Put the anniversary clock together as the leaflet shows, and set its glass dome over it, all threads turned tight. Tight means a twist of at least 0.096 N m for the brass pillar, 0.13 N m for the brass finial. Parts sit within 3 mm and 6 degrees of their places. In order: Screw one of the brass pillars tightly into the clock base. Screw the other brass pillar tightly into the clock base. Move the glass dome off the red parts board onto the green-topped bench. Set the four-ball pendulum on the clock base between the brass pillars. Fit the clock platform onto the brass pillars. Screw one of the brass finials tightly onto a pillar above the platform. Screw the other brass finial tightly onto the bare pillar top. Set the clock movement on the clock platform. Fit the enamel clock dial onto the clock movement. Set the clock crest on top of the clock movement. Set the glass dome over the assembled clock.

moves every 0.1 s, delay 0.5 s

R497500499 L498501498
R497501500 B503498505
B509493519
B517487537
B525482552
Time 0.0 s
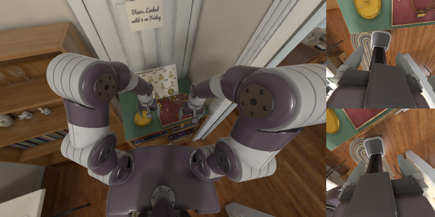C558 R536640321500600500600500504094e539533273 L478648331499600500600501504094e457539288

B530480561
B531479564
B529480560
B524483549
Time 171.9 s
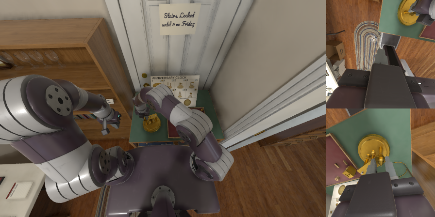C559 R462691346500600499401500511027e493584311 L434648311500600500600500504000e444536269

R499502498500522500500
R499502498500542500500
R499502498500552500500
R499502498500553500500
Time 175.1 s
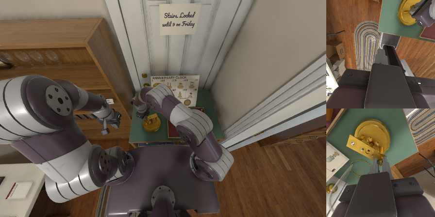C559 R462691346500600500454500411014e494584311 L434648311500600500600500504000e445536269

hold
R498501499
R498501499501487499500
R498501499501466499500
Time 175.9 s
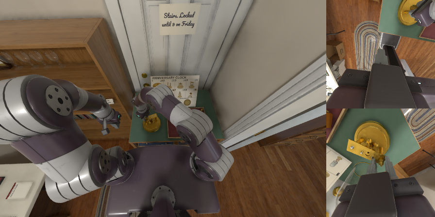C559 R462691346500600500452500412027e493584311 L434648311500600500600500504000e444536268

R498501499500445499500
R498501499500445500500
R498501499500445500500
R499501499500446499500
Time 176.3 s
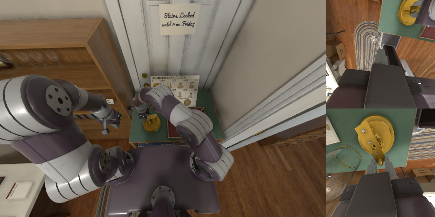C559 R462691346500600501520501402027e493584311 L434648311500600500600500504000e444536269

R499501499500446499500
R498501499500446499500
R498501499500446500500
R498501499500446500500
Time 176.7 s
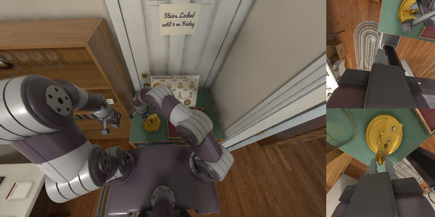C559 R462691345499600501590501457027e494584311 L434648311500600500600500504000e444536269

R499501500500446499500
R499500500500445499500
R499500499500445499500
R499501499500446500500
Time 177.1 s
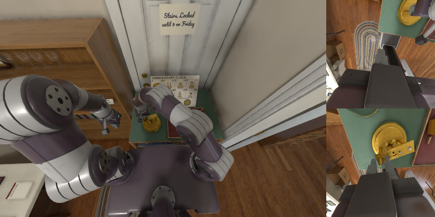C559 R462691345500600501597500525027e493584311 L434648311500600500600500504000e444536269

R498501499500446500500
R499501499500446499500
R499501499500445499500
R498501499500445500500
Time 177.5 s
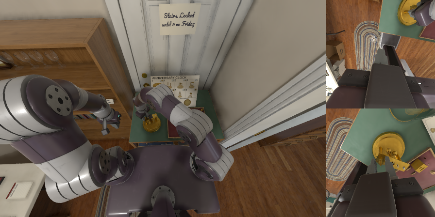C559 R462691346500600500539500592027e494584311 L434648311500600500600500504000e444536269

R498501499500446500500
R499501499501446500500
R499501499501446500500
R499501499500446500500
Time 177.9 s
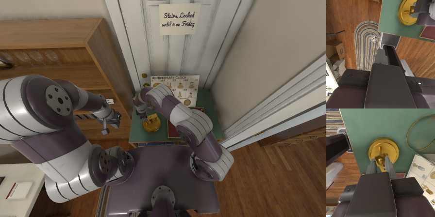C559 R462691345500600499470501595027e494584311 L434648311500600500600500504000e444536269

R498501499500458499500
R498501500500479500500
hold
R499500499500500500500
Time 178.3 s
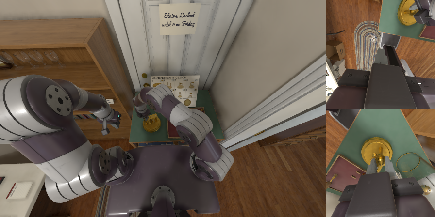C559 R462691345500600500410500544027e493584311 L434648311500600500600500504000e444536268

R499500499500500500481
hold
hold
R499502499500501499500
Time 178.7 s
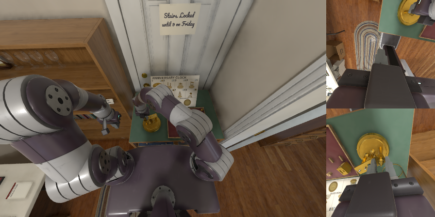C559 R462691346500600499400500496027e494584311 L434648311500600500600500504000e444536269

R499502499500512499500
R499502499500533500500
R499502499500548500500
R499502499500553500500
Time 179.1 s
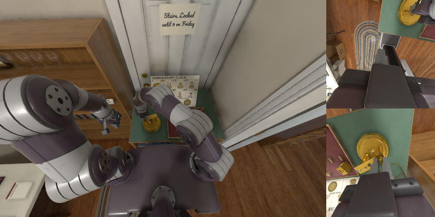C559 R462691346500600499400499496014e494584311 L434648311500600500600500504000e444536269

R499502499500553500500
R499502499500554500500
R499502499500554500500
R499502499500553500500
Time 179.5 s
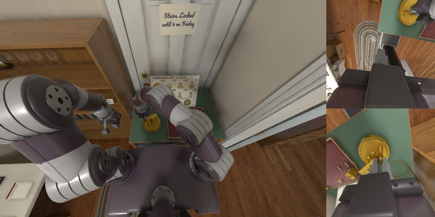C559 R462691346500600500404500527013e494584311 L434648311500600500600500504000e444536269

R499502499500553500500
R499502499500554500500
R499502499500554500500
R499502499500553500500
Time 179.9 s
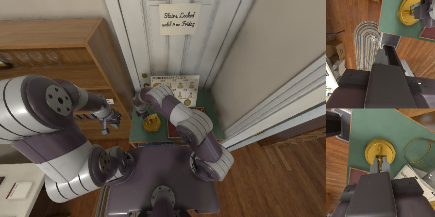C559 R462691346499600500461500592013e494584311 L434648311500600500600500504000e444536269

R499502499500553500500
R499502499500553500500
R499502499500553501500
R499502499500553501500
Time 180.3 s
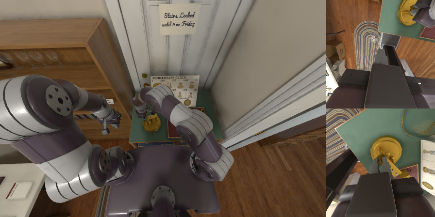C559 R462691346500600500528500596013e494584311 L434648311500600500600500504000e444536269

R499502499500554500500
R499502499500553500500
R499502498500553500500
R499502499500553500500
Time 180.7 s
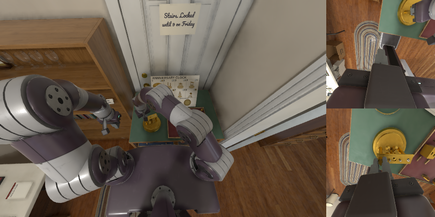C559 R462691346500600500588500548013e493584311 L434648311500600500600500504000e444536269

R499502499500553501500
R499502499500553501500
R499502499500553500500
R499502499500553500500
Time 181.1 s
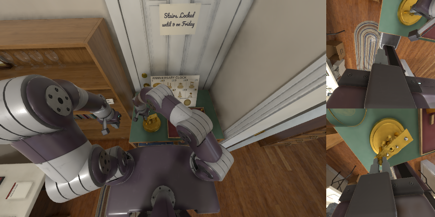C559 R462691346500600501596500471013e493584311 L434648311500600500600500504000e444536269

R499502499500553500500
R499502499500553500500
R499502499500541500500
R498502499500521500500
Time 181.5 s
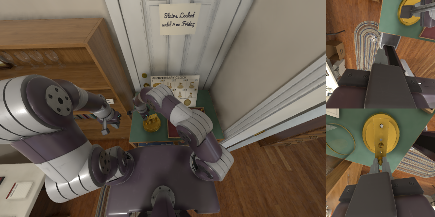C559 R462691346500600500547500412013e494584311 L434648311500600500600500504000e444536269

hold
hold
R498501499
hold
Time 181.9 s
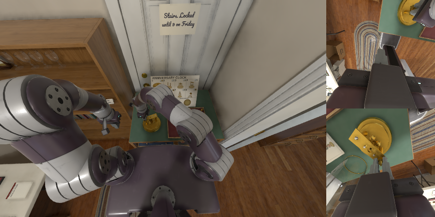C558 R462691346500600500468500405014e493584311 L434648311500600500600500504000e444536269

hold
hold
R498501499500500500513
hold
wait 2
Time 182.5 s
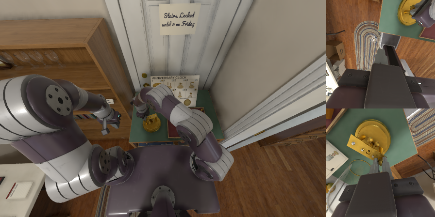C559 R462691345500600500463500407014e493584311 L433648311500600500600500504000e444536269

hold
R499505499501493500500
R499511499501485500500
R498510499500472499500
R498504500500460499500
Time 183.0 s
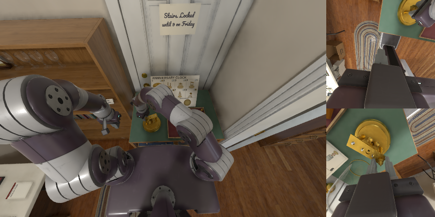C559 R462691345500600500463500407027e494584311 L434648311500600500600500504000e444536269

R498501500500454500500
R499501499500453500500
R499501499500453500500
R499501499500453500500
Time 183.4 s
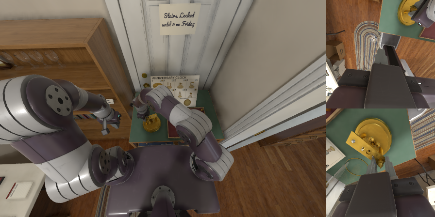C559 R462694345500600500485500401027e493586311 L434648311500600500600500504000e444536269

R498501499500453500500
R498501499500455499500
R498501499500469499500
R499501499500487500500
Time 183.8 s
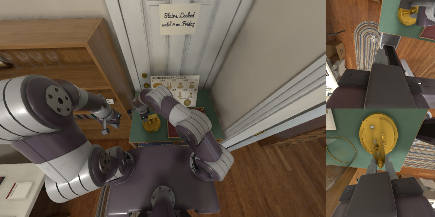C559 R462694346500600500552500414027e493586311 L434648311500600500600500504000e444536269

hold
R499501499500500500481
hold
hold
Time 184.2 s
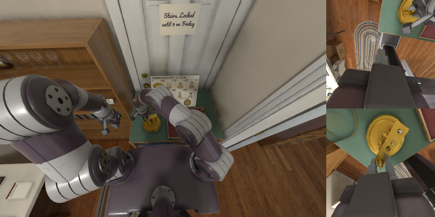C559 R462694346500600501590500456027e493586311 L434648311500600500600500504000e444536269

hold
R499500499500502500500
R499500499500512500500
R499500499500525500500
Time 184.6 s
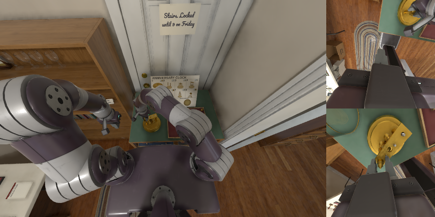C559 R462694346499600500592501462017e493586311 L434648311500600500600500504000e444536269

R499500499500533500500
R499501499500534500500
R499501499500534500500
R499501499500535500500
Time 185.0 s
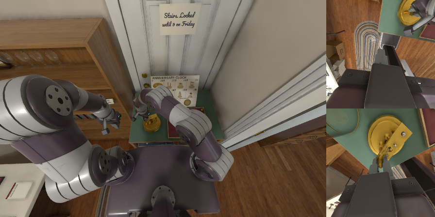C559 R462694345499600500589501455017e493586311 L434648310500600500600500504000e444536268

R499501499500535500500
R499501499500534500500
R499501499500532500500
R498501499500528500500
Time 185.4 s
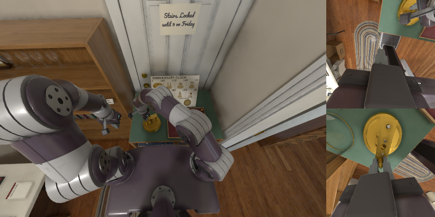C559 R462694346500600500563500422017e493586311 L434648310500600500600500504000e444536268

R498501499500520500500
R498501499500512500500
R499501499500506500500
hold
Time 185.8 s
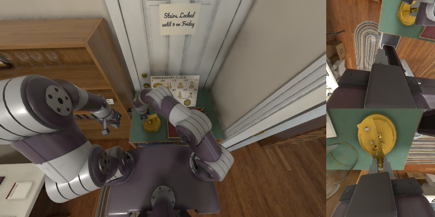C559 R462694346500600500517500402018e493586311 L434648310500600500600500504000e444536268

hold
R499501499500509499500
R499501499500518499500
R498501499500520500500
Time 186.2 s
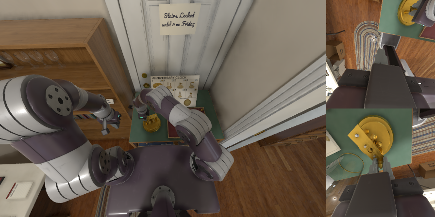C559 R462694346500600500491500400017e493586311 L434648311500600500600500504000e444536269

R498501499501516500500
R498501499501510500500
R498501499500504500500
hold
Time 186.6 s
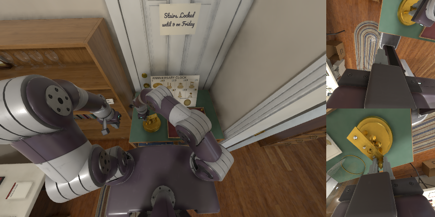C559 R463694345500600500478500403017e493586311 L434648311500600500600500504000e444536268

hold
R499501499500500500510
R499501499500500500508
hold
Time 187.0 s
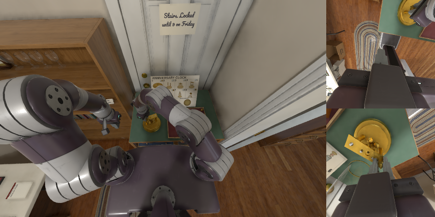C559 R462694346500600500463500407017e493586311 L434648311500600500600500504000e444536269

hold
hold
hold
hold
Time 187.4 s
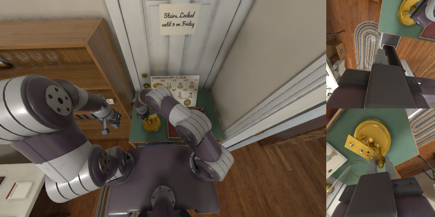C559 R462694345500600500463500407025e493586311 L434648311500600500600500504000e444536269

R498500499500500500503
R498500499500491500500
R498501499500474500500
R499501499500463500500
R499501500500459499500
R499501500500467499500
R498501499500484500500
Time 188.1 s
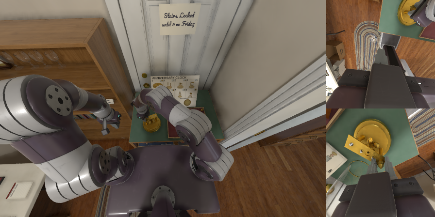C559 R462694345500600500464500407028e493586311 L434648311500600500600500504000e444536269

hold
hold
R499501499500500500480
hold
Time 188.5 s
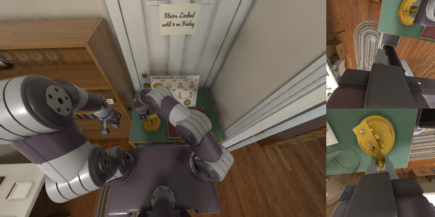C559 R462694346501600500516500401028e493586311 L434648311500600500600500504000e444536269

hold
hold
R499501499500506500500
R499501499500515500500
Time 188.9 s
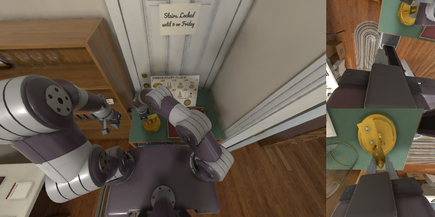C559 R462694346500600500524500403026e493586311 L434648311500600500600500504000e444536269

R499501499500520500500
R498501499500519500500
R498501499500514500500
hold
hold
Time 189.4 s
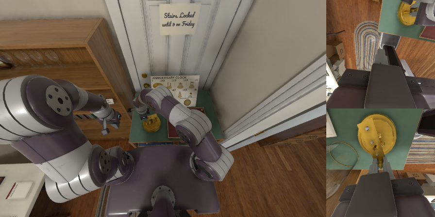C559 R462694346500600500521500402017e493586311 L434648311500600500600500504000e444536268

hold
R499501499500503499500
R499501499500506499500
R499501499500506500500
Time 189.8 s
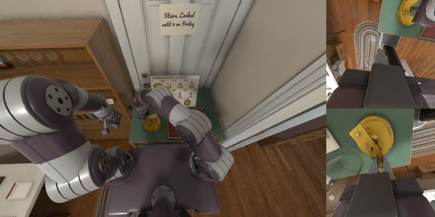C559 R462694346500600500496500400017e493586311 L434648311500600500600500504000e444536269

R498501499500504500500
hold
R498501499501501500500
hold
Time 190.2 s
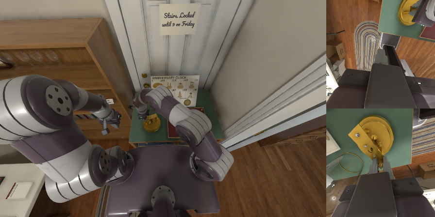C559 R462694346500600500493500400017e493586311 L434648311500600500600500504000e444536269

hold
R498501499500503500500
R498501499500505500500
R499501499500505500500
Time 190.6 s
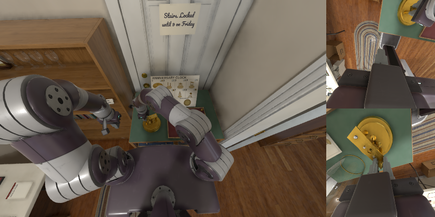C559 R462694346500600500487500401017e493586311 L434648311500600500600500504000e444536268

R499501499500505500500
hold
hold
R499501499500503500500
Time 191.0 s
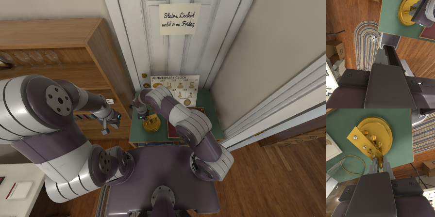C559 R462694345500600500484500401017e493586311 L434648311500600500600500504000e444536268

R499501499500505500500
R499501499500506500500
R498501499500505500500
hold
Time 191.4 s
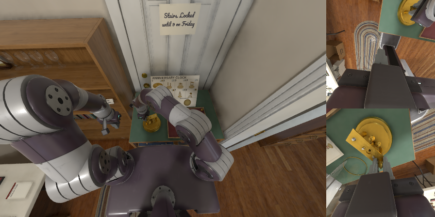C559 R462694346500600500479500402017e493586311 L434648311500600500600500504000e444536268

hold
R498501499500501500510
R498501499500501500508
hold
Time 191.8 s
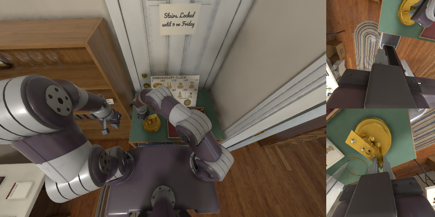C559 R462694345500600500473500404017e493586311 L434648311500600500600500504000e444536268

hold
hold
hold
R500492500
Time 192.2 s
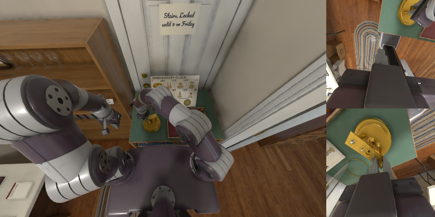C559 R462694345500600500471500404027e493586311 L433648311500600500600500504000e444536269

R502483501
R514479504500499499500
R528481507500498499503
R542493511500497500500
R551506514500496500500
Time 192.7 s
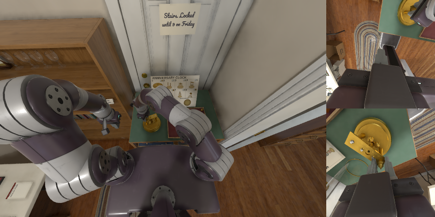C559 R462694345500600500470500404024e493586311 L434648311500600500600500504000e444536269

R554513515500495499500
R553513515500496499504
R554513514500496499500
R554513515501496499500
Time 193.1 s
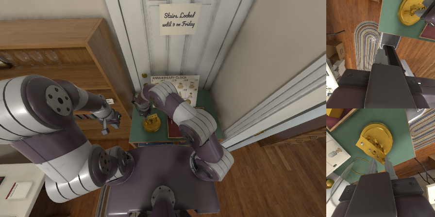C558 R469686348500600500472500404028e498578311 L434648311500600500600500504000e445536269

R554514514501496499500
R554514515501496499503
R554513515500496498500
R554513515500496498500
